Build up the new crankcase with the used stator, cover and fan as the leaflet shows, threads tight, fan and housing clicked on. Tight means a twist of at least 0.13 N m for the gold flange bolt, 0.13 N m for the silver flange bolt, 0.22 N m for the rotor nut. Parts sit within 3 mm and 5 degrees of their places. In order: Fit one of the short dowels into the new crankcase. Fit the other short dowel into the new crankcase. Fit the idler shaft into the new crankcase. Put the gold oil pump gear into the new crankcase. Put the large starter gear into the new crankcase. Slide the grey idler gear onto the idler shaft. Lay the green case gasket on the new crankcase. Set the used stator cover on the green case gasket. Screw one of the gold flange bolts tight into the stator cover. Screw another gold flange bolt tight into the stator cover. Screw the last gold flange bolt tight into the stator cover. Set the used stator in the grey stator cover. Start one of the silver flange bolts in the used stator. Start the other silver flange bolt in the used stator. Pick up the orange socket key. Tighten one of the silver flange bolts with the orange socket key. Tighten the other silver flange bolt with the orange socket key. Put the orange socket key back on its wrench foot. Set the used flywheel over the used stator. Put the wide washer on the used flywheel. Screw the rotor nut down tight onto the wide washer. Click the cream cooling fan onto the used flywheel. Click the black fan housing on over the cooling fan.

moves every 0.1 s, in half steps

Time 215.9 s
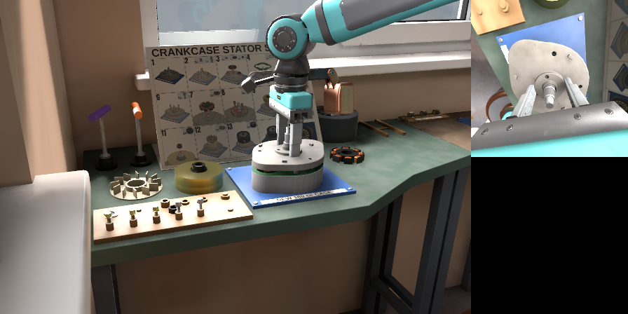C521 R528580465500600500471500596057

R502512500
hold
hold
R502498498500500500513
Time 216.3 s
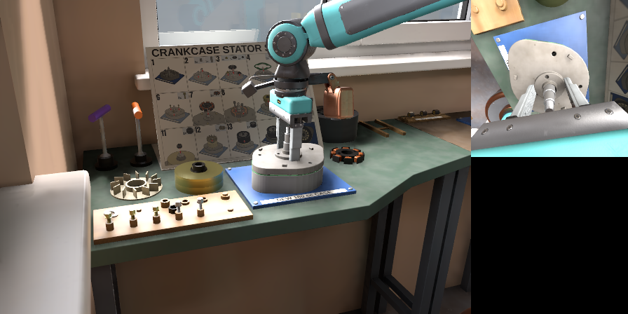C521 R528581465500600500471500596057

hold
hold
hold
R502494500
R502470500
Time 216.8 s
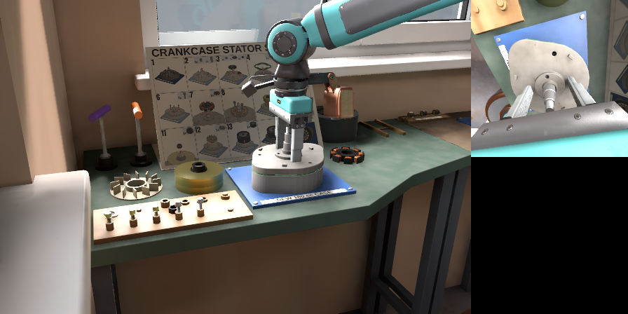C521 R528581465500600500471500596070

R500444498500498500500
R490432489500488500500
R474440478500476500500
R442462453500456500500
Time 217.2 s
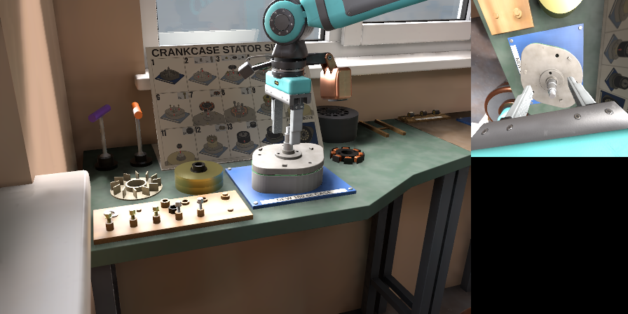C521 R525570463500600500462500592070

R410484431500436500460
R387502413500422500460
R380512408500416502460
R378516406500414502480
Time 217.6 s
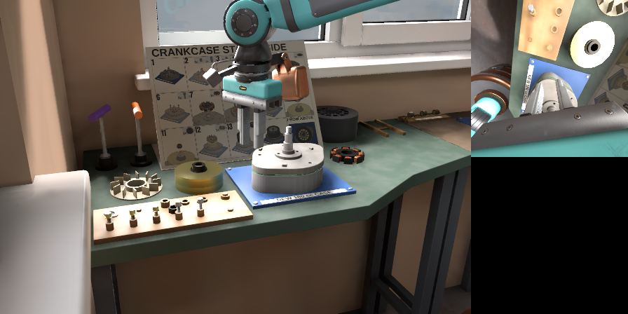C521 R505571449501600500424500565022

R378516406498414502500
R375518404498414500500
R377520404498414502500
R378522406500414502500
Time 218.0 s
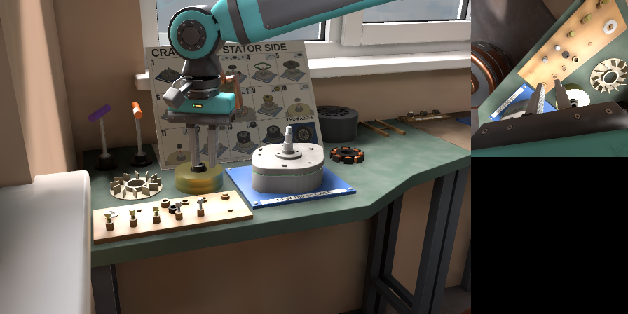C521 R483574432501600500401501516022

R383524411500416502500
R401530425498428502500
R426534443498444502500
R460524468498466502500
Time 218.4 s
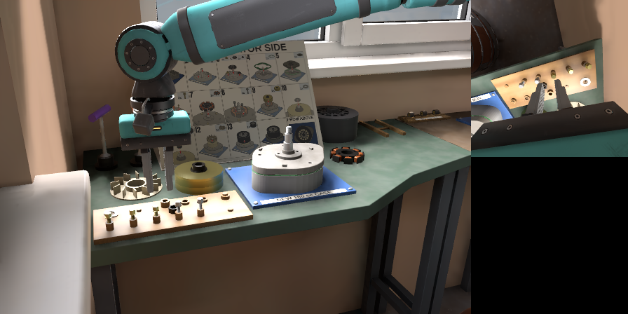C521 R466580419500600500403500474022

hold
R498500498
hold
hold
R502498500500500500500
